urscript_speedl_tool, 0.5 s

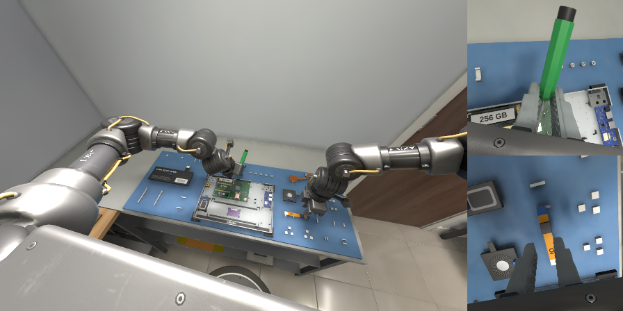R 289 606 258, 0 100 0, -20 0 -98, 22. L 28 565 433, 41 78 47, 84 -12 -53, 15. Base. Head 14 48. Camera 691, 0 74 67, 100 0 0

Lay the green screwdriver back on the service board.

speedl(in_tool([0.007, 0.005, 0.067, 0.00, 0.00, -0.01]), a=5) # right
rq_move(205) # right
speedl(in_tool([0.038, -0.099, 0.039, 0.67, -0.72, -1.09]), a=5) # left
rq_move(255) # left
set_base([0.000, 0.000, 0.000])
set_head([0.00, 0.00])
